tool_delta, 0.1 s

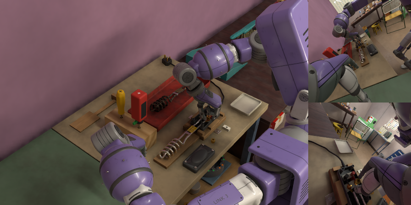R 227 1022 1148, -1 100 -1, 100 1 -8, 11, tips 14 29 124, 15 67 126, 7 43 71, -10 40 64. L -37 943 829, -1 100 1, -49 0 -87, 66, tips 15 8 124, 16 -102 125, 6 -43 74, -10 -40 66. Base. Camera 1926, 1 64 77, 100 -2 0

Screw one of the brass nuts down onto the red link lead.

R502500501499501491499t501500500i500497499m500500500r500500500 L500499500500500500499t500500500i500500500m500500500r500500500 B500500500
